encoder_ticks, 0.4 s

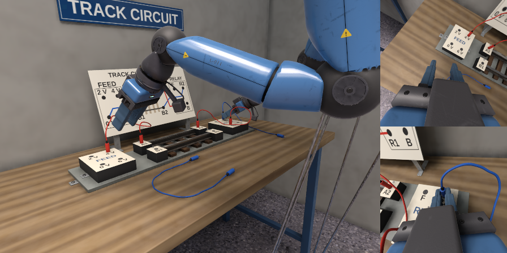R joints 25 24 45 64 -42 -85, 673 -344 76, 80 29 -53, 34 -94 0, 12. L joints 20 -18 129 0 -71 0, 431 346 210, 61 21 -76, 34 -94 1, 38. Torso joints 794. Base. Camera -101 607 342, 72 -65 -26, -68 -74 -4
2331,2316,2566,2781,1575,1076,12,2278,1843,3514,2053,1244,2045,38,794,0,0,2048

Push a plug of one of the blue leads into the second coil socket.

2328,2347,2485,2804,1598,1034,0,2269,1849,3511,2045,1239,2053,38,793,0,0,2048
